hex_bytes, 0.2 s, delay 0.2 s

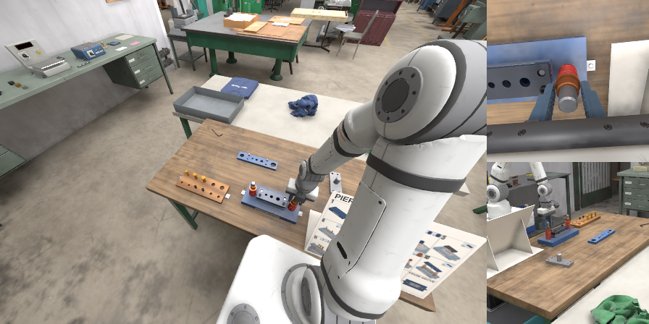R 227 658 305, 0 100 -1, 92 0 -38, 35. Base. Camera 766, 0 78 62, 100 0 0

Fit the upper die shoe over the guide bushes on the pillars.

802800783800800800A4F800800800
